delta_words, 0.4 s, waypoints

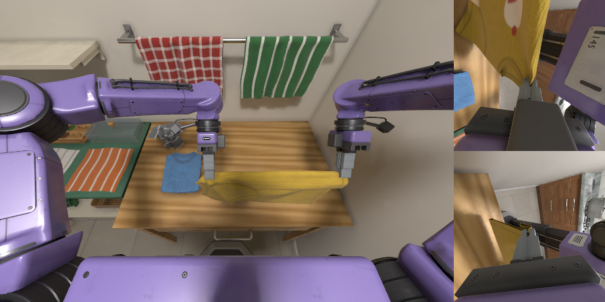R 339 408 213, 1 71 -71, 1 -71 -71, 3. L -50 408 208, 1 70 -71, 1 -71 -70, 4. Base. Head 0 54. Camera 1507, 0 81 58, 100 0 0

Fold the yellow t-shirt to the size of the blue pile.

R right 1 up 52 near 35 tipnear 9 close 1 L up 52 near 34 tipnear 9 close 1 B500500500 E501500
